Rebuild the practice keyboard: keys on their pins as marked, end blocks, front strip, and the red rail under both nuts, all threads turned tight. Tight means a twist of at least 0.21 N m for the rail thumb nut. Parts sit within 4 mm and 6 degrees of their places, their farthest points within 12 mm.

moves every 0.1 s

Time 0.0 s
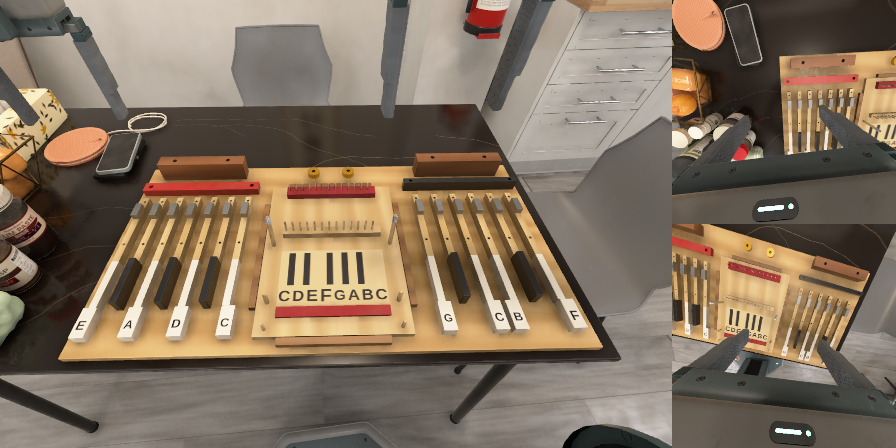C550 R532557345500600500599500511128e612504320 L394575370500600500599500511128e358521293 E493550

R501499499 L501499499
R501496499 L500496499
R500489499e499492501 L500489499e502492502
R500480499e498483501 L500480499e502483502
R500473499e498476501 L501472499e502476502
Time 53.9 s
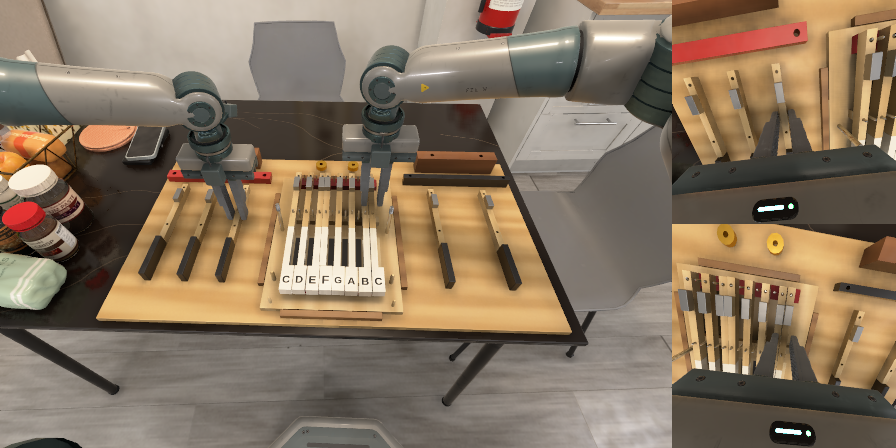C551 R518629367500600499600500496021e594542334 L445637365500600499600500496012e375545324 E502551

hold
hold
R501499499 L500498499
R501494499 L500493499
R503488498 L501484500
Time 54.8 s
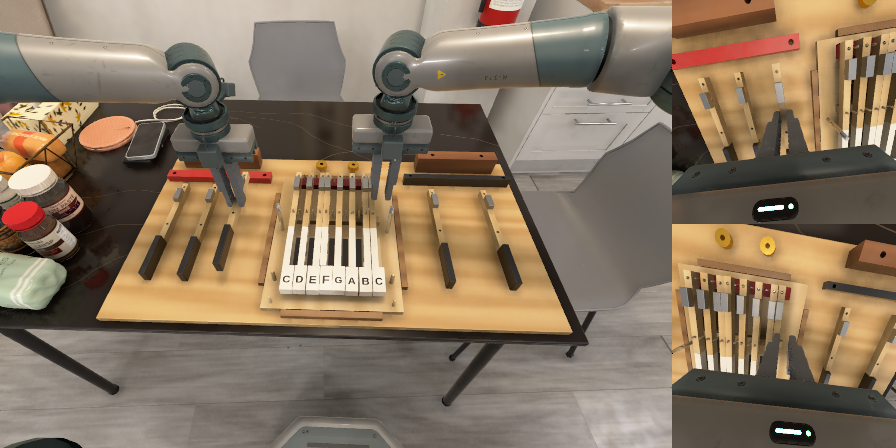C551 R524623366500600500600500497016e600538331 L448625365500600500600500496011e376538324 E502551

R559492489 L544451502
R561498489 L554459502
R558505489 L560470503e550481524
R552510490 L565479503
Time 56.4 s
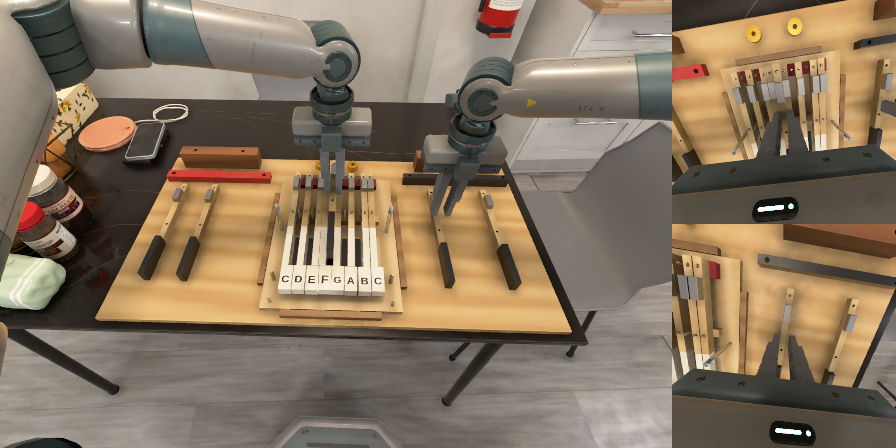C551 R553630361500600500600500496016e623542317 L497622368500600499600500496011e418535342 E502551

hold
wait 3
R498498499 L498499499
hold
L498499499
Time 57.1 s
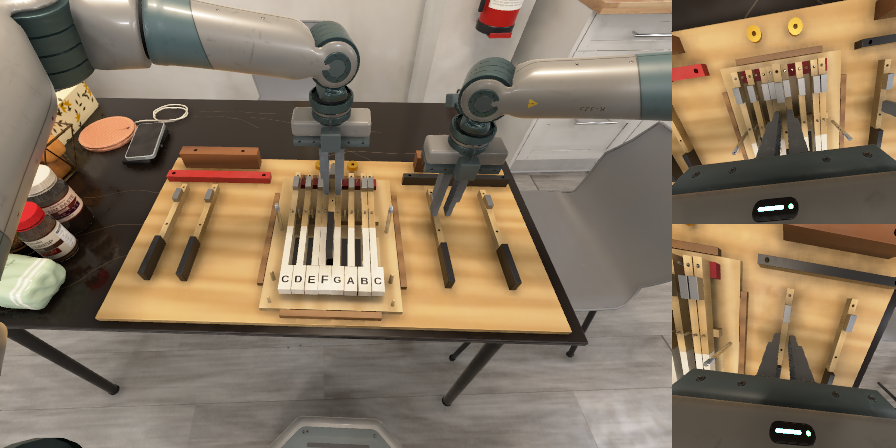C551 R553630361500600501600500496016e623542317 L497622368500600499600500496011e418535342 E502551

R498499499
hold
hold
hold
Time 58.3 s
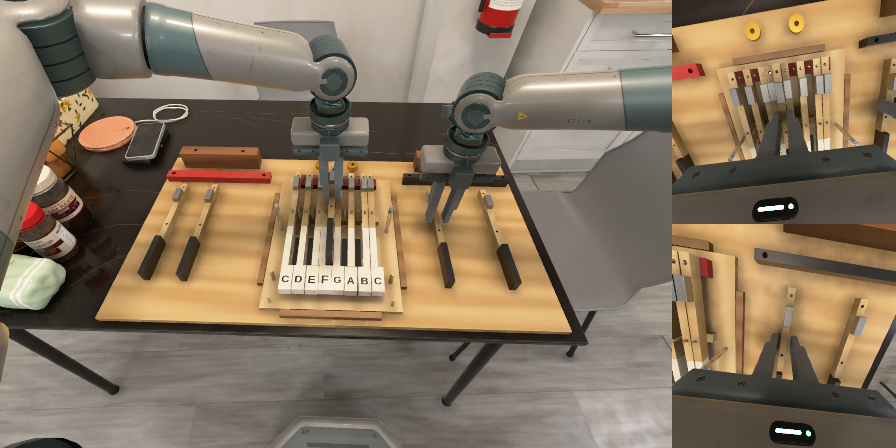C551 R553636361500600499600500496023e622545318 L497626368501600501600499496011e417537342 E502551

R500504500 L500510499
L500508499
hold
R499499499 L499502499
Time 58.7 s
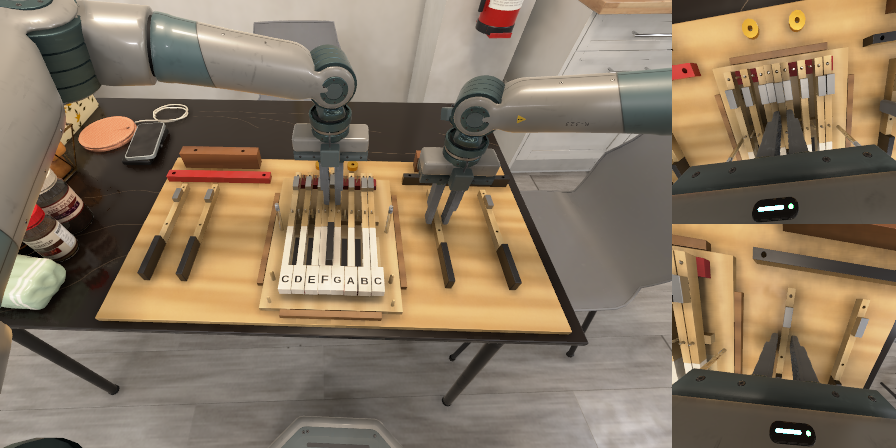C551 R553637361500600500600500496023e622546318 L497629368501600501600499496011e418539343 E502551

L499500499
hold
hold
hold
R500499499500500500477 L499499499500500500510
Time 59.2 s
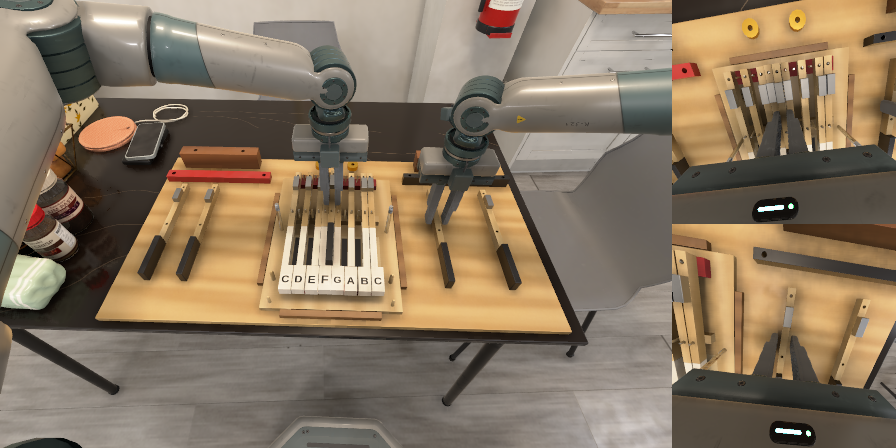C551 R553637361500600500600500496021e622546318 L497629368501600501600499496011e417539343 E502551

L499499499500500500505
hold
hold
R499495499 L500495499
R499490499 L499489499
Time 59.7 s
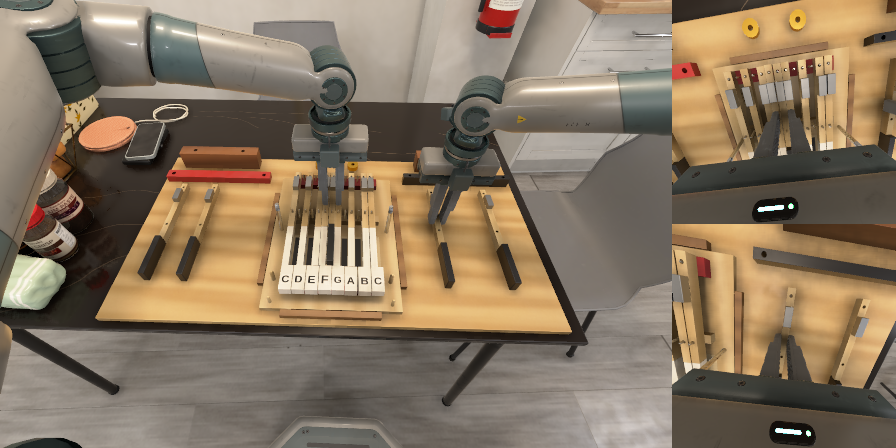C551 R553637361500600500600500496011e622546318 L497629368501600501600499496016e417539343 E502551

R497478500 L491481499
R495464500 L475476498e479485493
R487453501 L457475497
R477448501 L442478497
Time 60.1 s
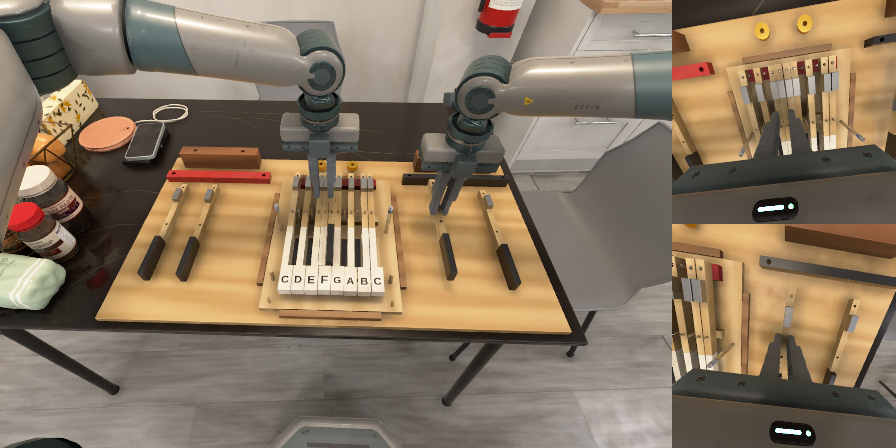C551 R551628361499600500600501496011e622541318 L490623368501600501600499496016e411535341 E502551

R464450503e471472515 L433484496
R453456505 L429489496
R445466506 L428494496e442499473
R440475507 L427497496e445501471
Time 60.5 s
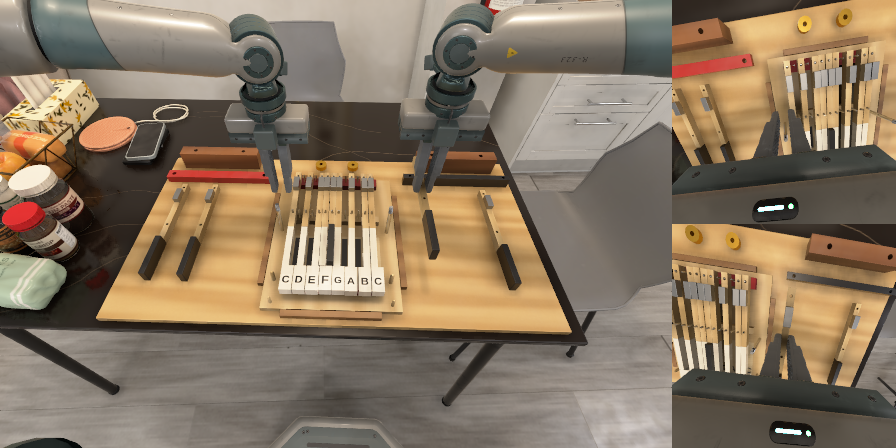C551 R538614363500600500600500496011e612533323 L469619367501600501600499496016e391533333 E502551

R437485507500499500500 L427500496e447504469
R436494507 L427503496e449507467
R437503507 L429507495
R441512507 L431511496500500501500
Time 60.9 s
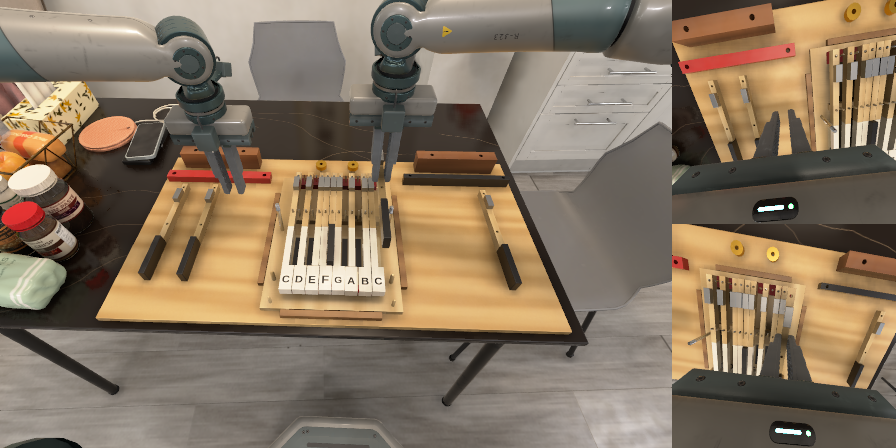C551 R518611366500600499600500496011e594531332 L445619367501600501600499496016e373535322 E502551

R451519506 L440517496
R466525503 L455523497
R481526501 L472524497
R492521500 L486521498
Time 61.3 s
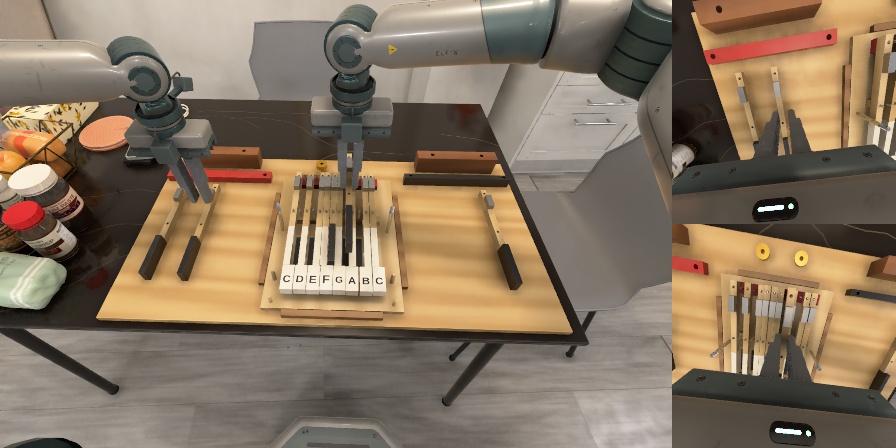C551 R505618368500600499600499496011e583535336 L429626366501600501600499496016e363540313 E502551

R498514500 L495515498e500505501
R500507499 L499508499e504502504
hold
hold
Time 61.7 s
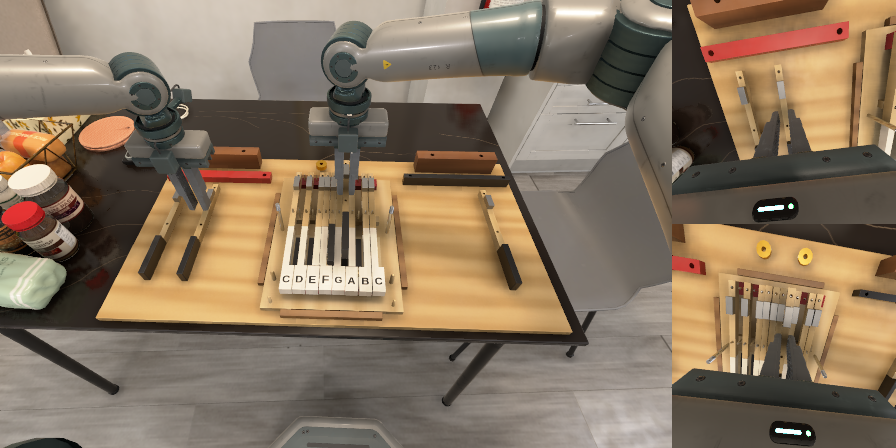C551 R504622368500600499600500496011e581538337 L427630366500600501600500496016e363541313 E502551

R501499499
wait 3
R502499499e499498500 L502498499
R503499499 L503498499
hold
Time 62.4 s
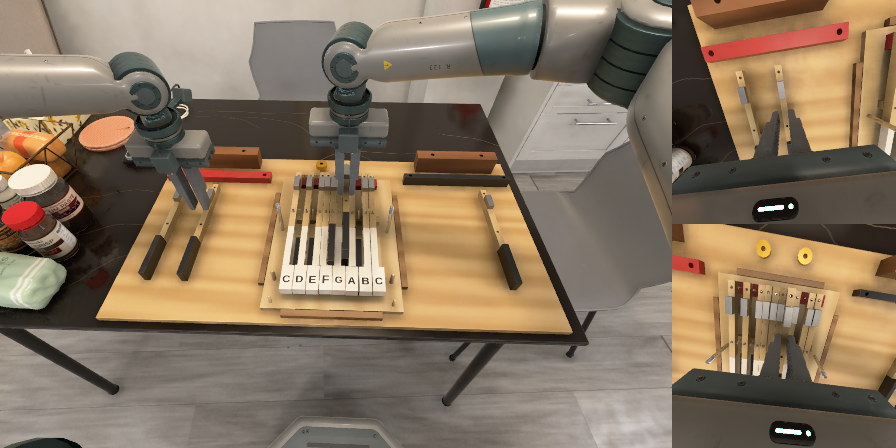C551 R504622368500600499600500496011e582537337 L427630366500600501600500496016e363541313 E502551

L502499499
hold
hold
R500499499 L501501499499500500507
R500500499501501499500 L501503499
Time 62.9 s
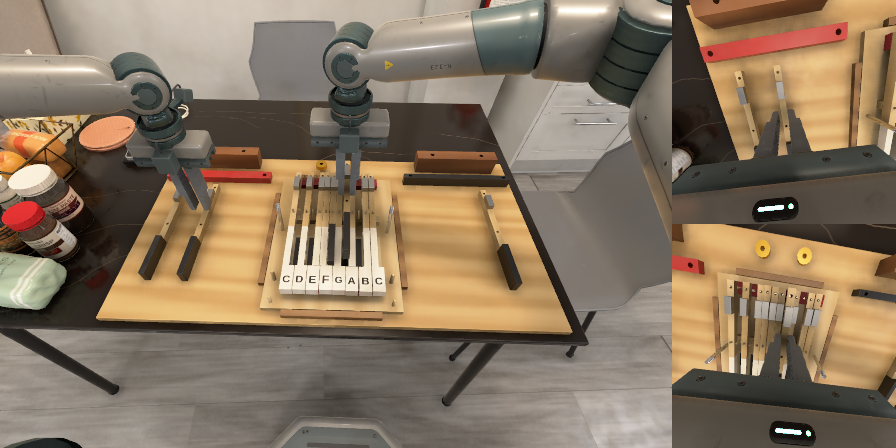C551 R504622368500600499600500496011e582537337 L427630366500600501600500496018e363541314 E502551

R500503499 L501508499
R500505499 L501511499
R501508499 L501514499
R501510499 L502513499
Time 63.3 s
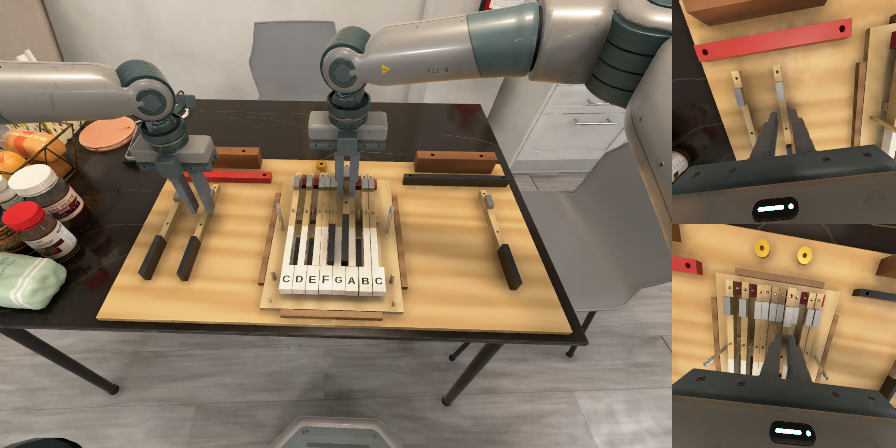C551 R504624368501600500600499496011e581538337 L427634366500600500600500496023e363543314 E502551

R501512499 L502511499
R501512499 L501507499
R501510499
R501507499
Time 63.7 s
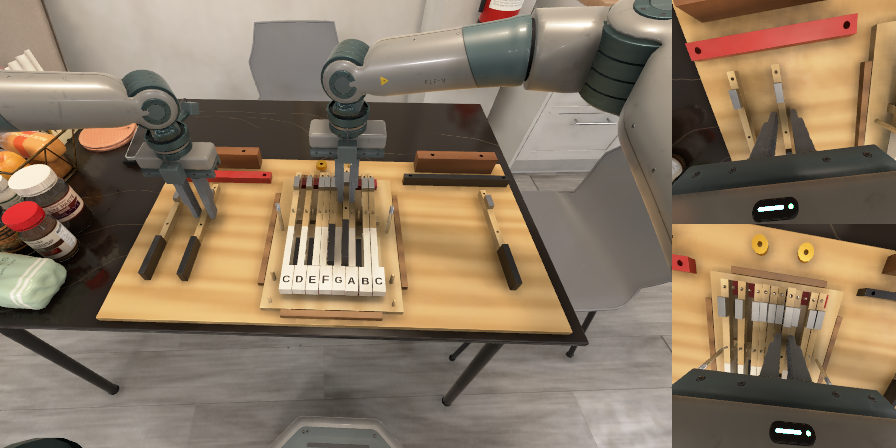C551 R504628368501600500600499496011e581540337 L428637366500600500600500496023e364544315 E502551

R501504499
hold
hold
hold
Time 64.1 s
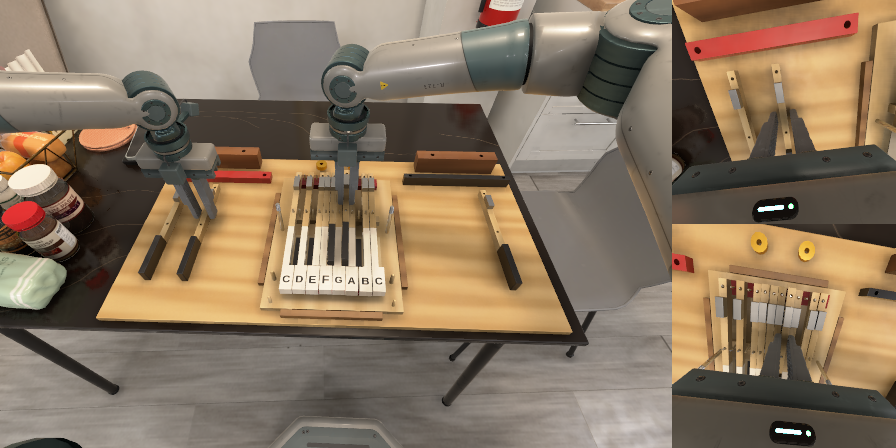C551 R504629368501600500600499496011e581541337 L428637366500600500600500496023e364545315 E502551

R501499499500500500510 L501499499500500500477
R501499499500500500505
hold
hold
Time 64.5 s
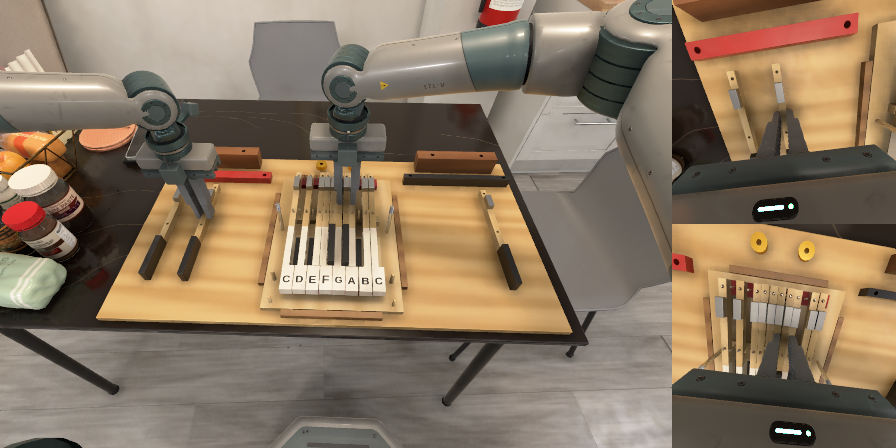C551 R504629368501600500600499496016e581541337 L428637366501600500600499496011e364545315 E502551

L501498499
R501493499 L501492499
R504486498 L502483499
R513474497 L510469500
R525465496 L520457500
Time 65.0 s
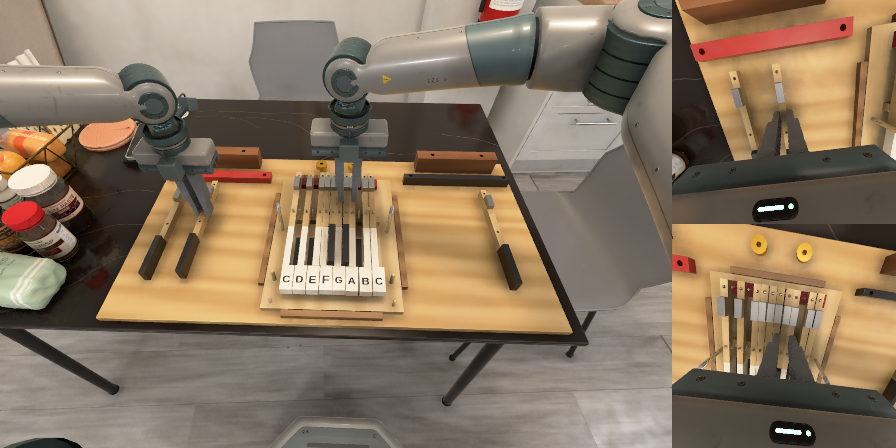C551 R506626368501600500600499496016e582539337 L428633366501600500600499496011e364543314 E502551

R539463495 L535452501e522474516
R551467494 L547453501
R559474493 L557458502
R564480493e554490476 L562464502
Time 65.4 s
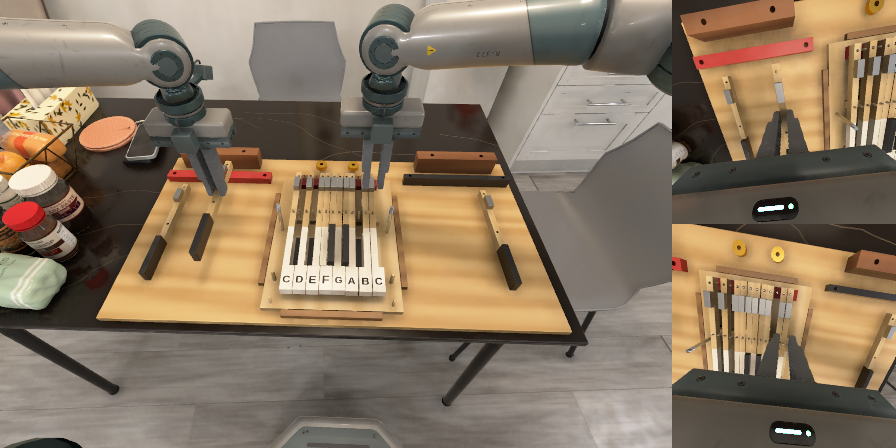C551 R520615367501600500600499496016e596533332 L441619367500600500600500496011e372535320 E502551

R566486493e553493474 L565471502
R567491493e553498472 L568476503500500500500
R567495492e552502470 L570483502
R568499492499499500500e550506469 L571490503
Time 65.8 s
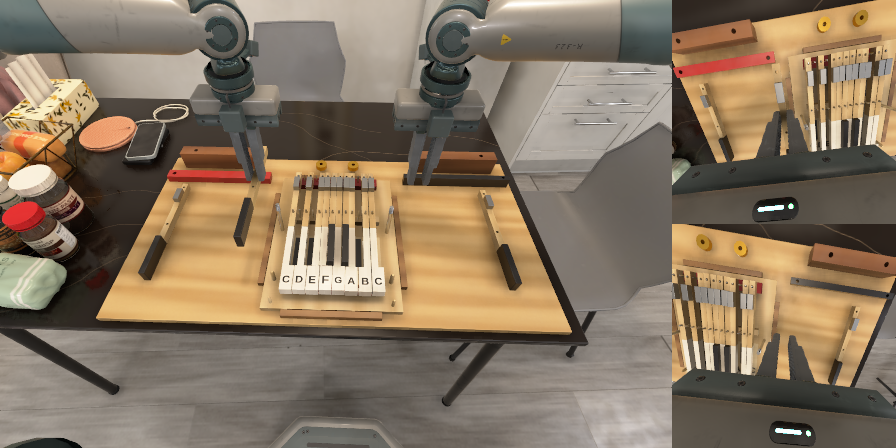C551 R541611364500600500600500496016e614531322 L463610368500600500600500496011e388529330 E502551

R568503492e549509467 L568501502
R567506492e546510466 L562512502
R565511492e543513466 L546524501
R563516492e538513467 L530530501
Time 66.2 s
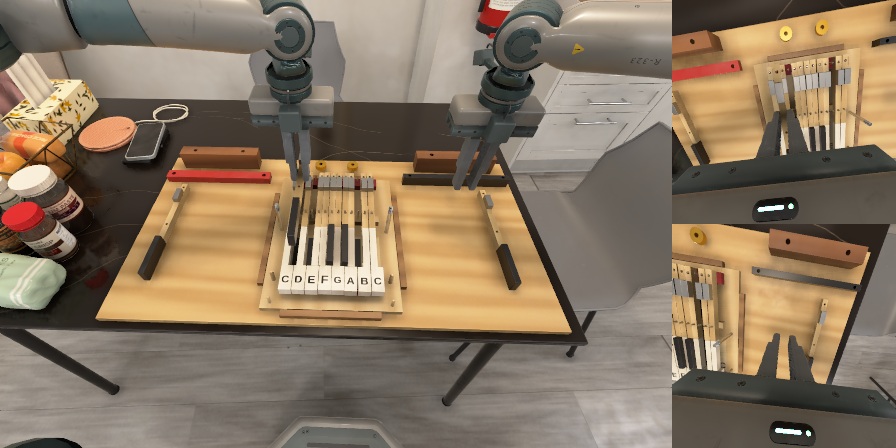C551 R563613362500600500600500497016e629534310 L483613369500600499600500496011e405530338 E502551

R558523493 L514528500
R551529494 L505522499
R537533495
R523533496 L499506499
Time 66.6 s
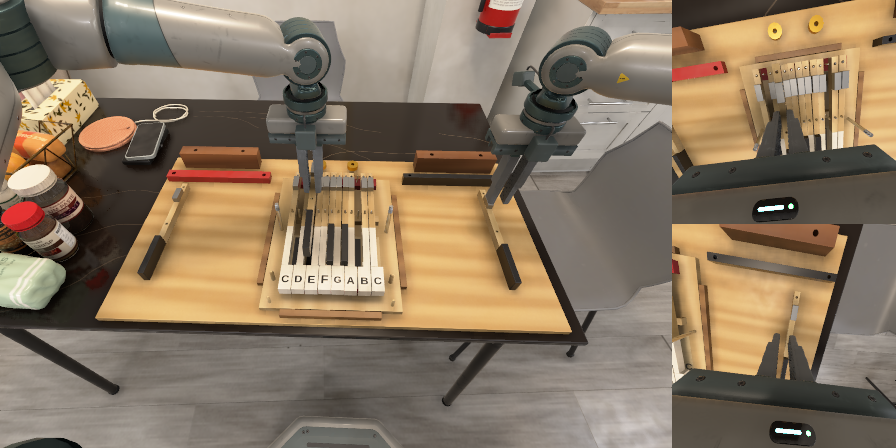C551 R580622360500600500600500497016e639540301 L487621369500600500600500496011e409534340 E502551

R511527498
R504520499
R500511499
hold
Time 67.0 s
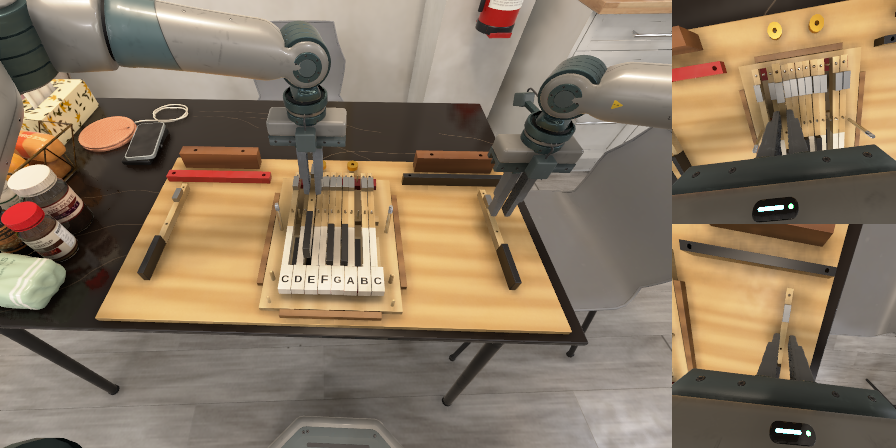C551 R583630360500600499600500497016e641544300 L487622369500600500600500496011e409535340 E502551

hold
hold
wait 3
R497498499 L498499499
L497499499
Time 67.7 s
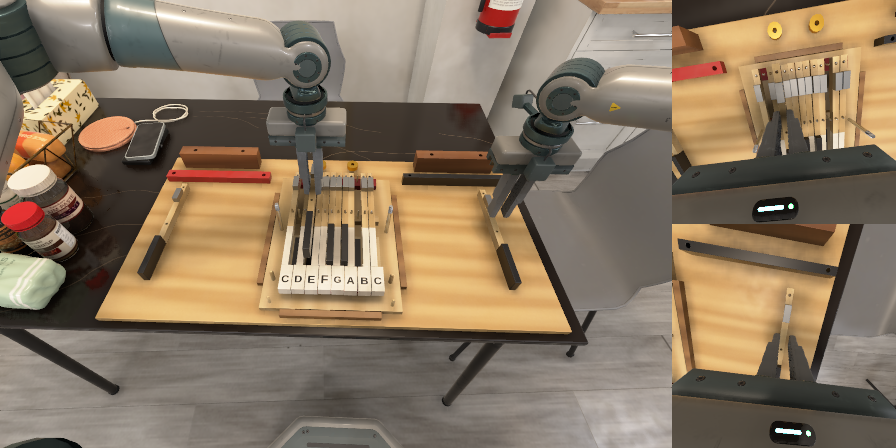C551 R583630360500600500600500497016e640544300 L487622369500600500600500496011e409535340 E502551

hold
hold
hold
hold
R499501500501500500507 L500499499
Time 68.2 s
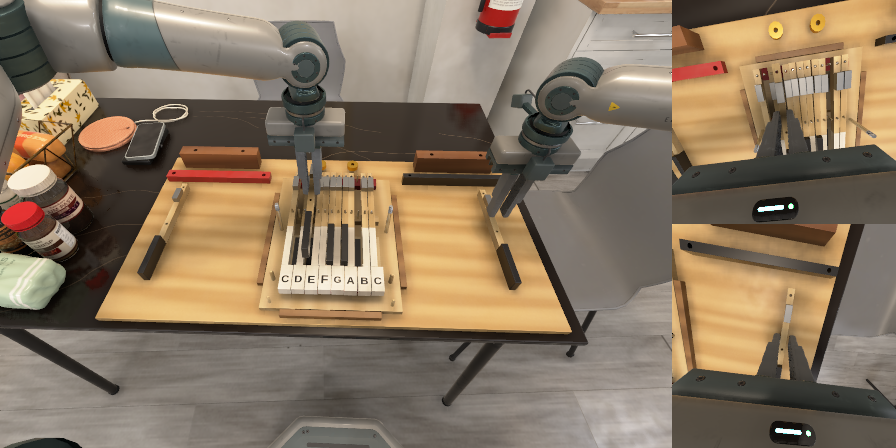C551 R582630360500600500600500497016e640544301 L486622369500600500600500496011e408535340 E502551

R499504500 L500500498501500501500
R499508499 L500503498
R499512499 L500505498
R499513499 L499508499
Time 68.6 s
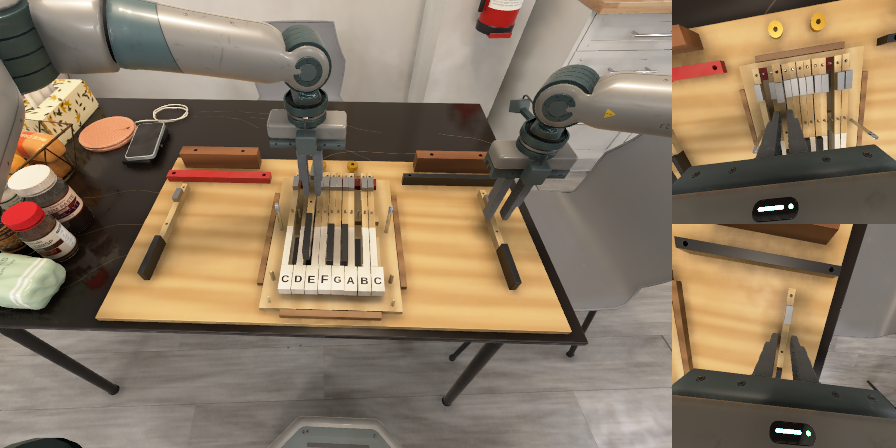C551 R582633360500600500600500497023e640545301 L486623369499600500600501496011e409535340 E502551

R499513499 L499511499
R499510499 L499513499e503506502
R499507499 L499513499
R500504499 L499511499
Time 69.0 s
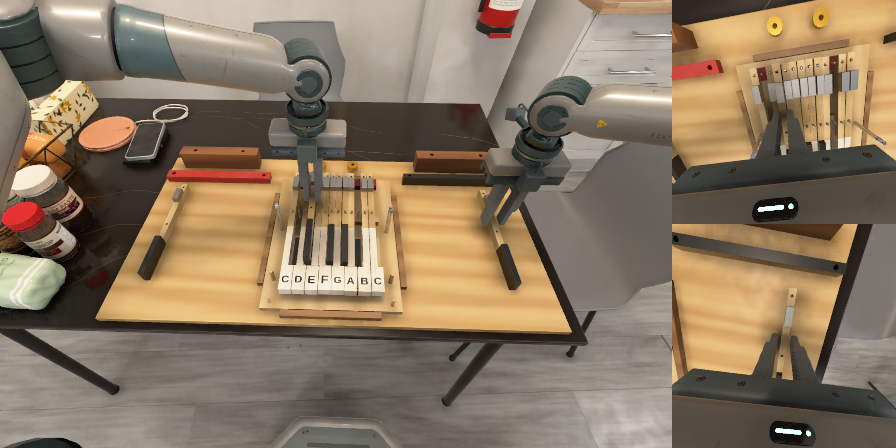C551 R582637360500600500600500497023e640547301 L486628368499600500600501496011e409537340 E502551

L499508499
hold
R499499499
hold
hold
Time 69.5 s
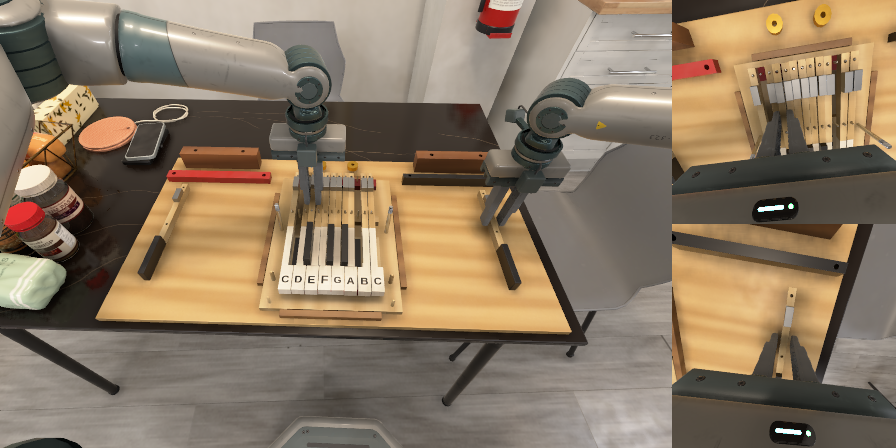C551 R582637360500600500600500496023e640547301 L486629369499600501600501496011e409538341 E502551

R499499499500500500477 L500500499500500500510
L500500499500500500505
hold
L499499499
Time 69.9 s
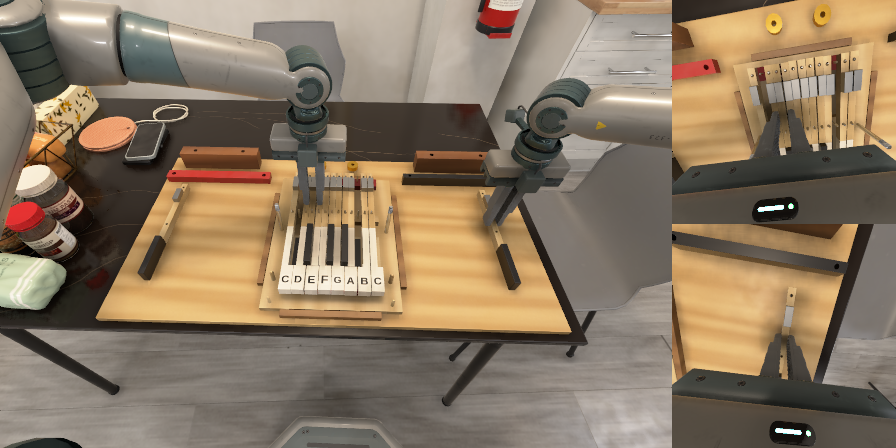C551 R582638360500600500600500497011e640547301 L486629369499600500600501496016e410538341 E502551

R499495499 L499496499
R499488499 L498489499
R493476500e497486502 L491482499
R484464501 L477476498
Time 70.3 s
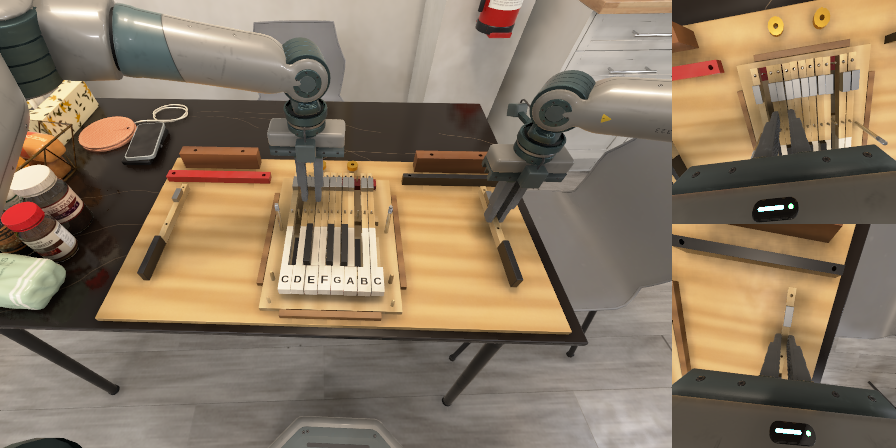C551 R581633360500600500600500496011e640546301 L485626369499600501600501496016e409537340 E502551

R470456502 L460476497
R456455503500500500500 L445480497e453491481
R445458504 L436485498e446493476
R439464505 L431489497e445496473
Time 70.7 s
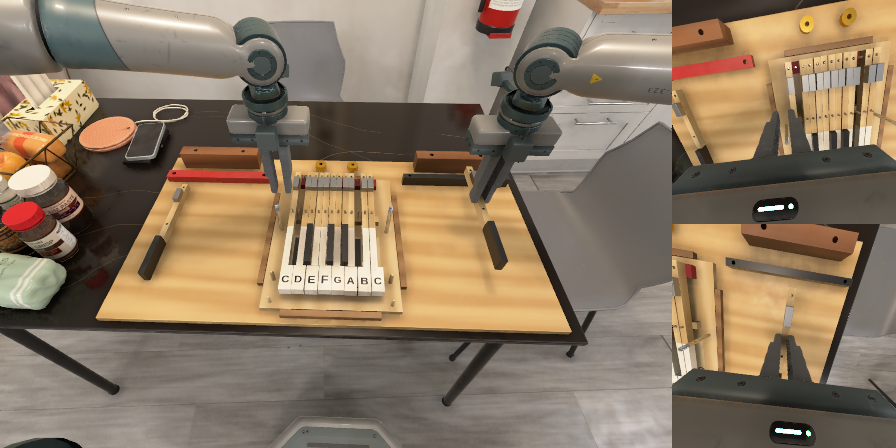C551 R568620362500600501600500496011e634538307 L468620368500600501600501496016e395533335 E502551

R435470505 L430493497e445499470
R433474506 L429495497e447502468
R431479505 L430497496e450504467
R431483505 L430499496499500500500e451507465
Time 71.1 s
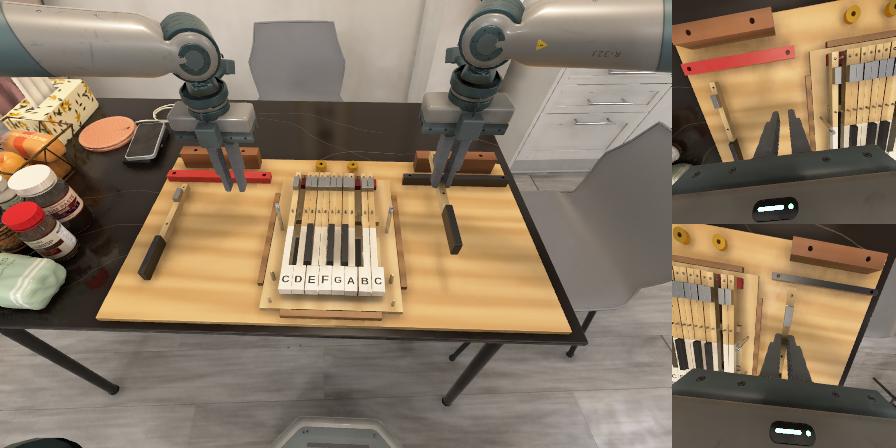C551 R546612364500600500600500496011e620532318 L445618368500600501600500496016e377533324 E502551

R430487506 L430502496e455509465
R429492506 L430504497e458509464
R430500506 L431508497
R433509505 L434511497
